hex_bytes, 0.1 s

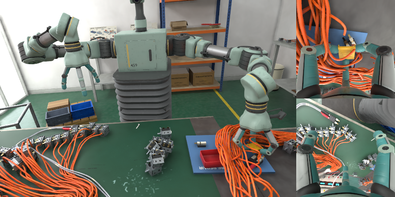R -298 277 731, 0 100 0, 99 0 -11, 142, tips 0 -82 147, 71 41 147, -71 41 147. L 331 463 504, 6 99 -10, 57 -12 -81, 37, tips 0 32 134, 23 -13 132, -19 -10 131. Base. Camera 510, -3 44 90, 100 7 0

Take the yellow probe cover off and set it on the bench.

8047FF7FE80080080000080080080080080080080080080084072B7658297E976BD9C800800800800800800800800800800800800
